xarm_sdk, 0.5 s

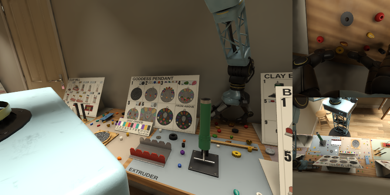R 890 91 798, 2 7 -100, -60 80 5, 31, tips 0 -29 158, 30 125 157, 0 26 160, -30 124 157. Camera 153 -163 1141, 59 77 -26, 78 -62 -8
arm.set_servo_cartesian([889.5, 90.5, 797.6, 177.4, 3.1, -143.2])
arm.set_gripper_position(174)
arm.move_thumb(0.0, -28.5, 157.6)
arm.move_index(30.3, 124.6, 157.0)
arm.move_middle(0.0, 25.9, 160.1)
arm.move_ring(-30.3, 124.1, 157.2)

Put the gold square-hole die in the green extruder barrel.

arm.set_servo_cartesian([889.7, 90.5, 787.6, 177.4, 3.1, -143.2])
arm.set_gripper_position(171)
arm.move_thumb(0.0, -28.2, 157.5)
arm.move_index(30.3, 124.5, 157.0)
arm.move_middle(0.0, 25.9, 160.8)
arm.move_ring(-30.3, 124.4, 156.9)
